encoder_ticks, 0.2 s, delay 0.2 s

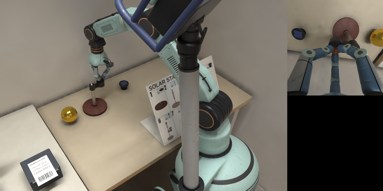R joints -3 32 79 0 59 -57, 557 32 183, 0 1 -100, 50 86 1, 10, tips 0 -13 146, 12 7 146, -11 6 147. Torso joints 220. Base. Camera -309 697 1020, 49 -56 -67, -75 -66 2
2014,2408,2946,2047,2724,1403,10,0,-13,146,12,7,146,-11,6,147,220,0,0,2048

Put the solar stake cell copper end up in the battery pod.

2014,2409,2946,2046,2724,1403,37,0,-24,146,25,14,146,-25,14,146,220,0,0,2048
